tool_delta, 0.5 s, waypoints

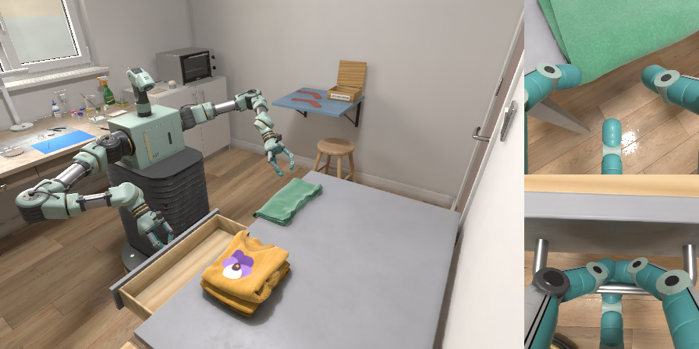R -354 778 833, 57 74 -36, -78 33 -53, 0, tips 0 -3 145, 3 6 145, -8 5 145. L 76 658 1179, 34 62 -71, -65 -39 -65, 54, tips 0 35 146, 31 -18 147, -31 -17 147. Base. Camera 1483, -1 50 87, 100 2 0

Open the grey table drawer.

R476510472498485493527t500522485i475481476m526485478 L500500499500500500499t500500500i500500500m500500500 B500500500
